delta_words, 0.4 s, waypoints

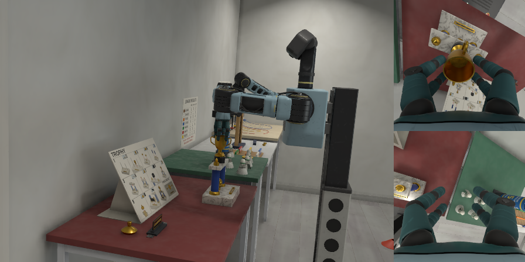R 154 223 2134, -37 91 21, -8 -25 96, 48, tips 19 -32 131, 19 32 131, -19 33 131, -19 -33 131. L 131 290 1879, -1 100 0, 13 0 -99, 47, tips 19 32 131, 19 -32 131, -19 -32 131, -19 31 131. Base. Camera 587, 1 14 99, 100 -6 0

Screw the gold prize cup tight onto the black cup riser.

R right 0 tipaway 0 open 1t500500500i500500500m500500500r500500500 L up 5 away 1 tipaway 0 open 9t500504500i500494500m500496500r500506500 B500500500
